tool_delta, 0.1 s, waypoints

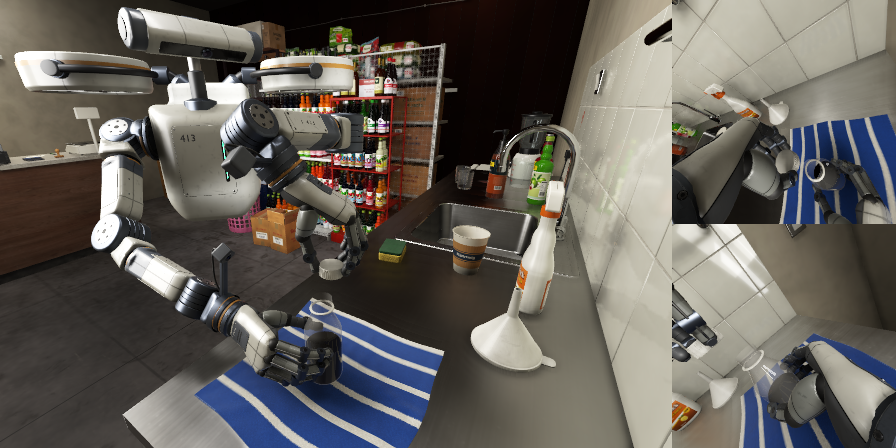R -33 345 380, 93 30 22, 23 0 -97, 51, tips 15 15 124, 21 80 125, 4 81 125, -12 78 122, -27 77 109. L -12 219 397, 0 100 1, -100 0 7, 29, tips 15 -25 124, 21 -69 125, 4 -70 125, -12 -63 122, -28 -65 109. Camera 415, -1 36 93, 100 2 0

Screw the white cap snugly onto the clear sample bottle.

R500500500500500500486t501531492i499483497m500489498r500495499l500500500 L507507504500500500485t503473491i499517495m500510496l500500500
